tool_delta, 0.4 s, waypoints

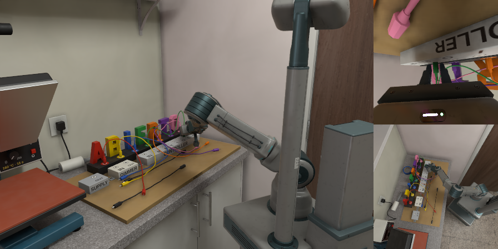R -22 497 1492, -34 50 79, -92 0 -40, 21. Base. Camera 568, -1 29 96, 100 2 0

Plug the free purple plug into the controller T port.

R478483383477535482500 B500500500
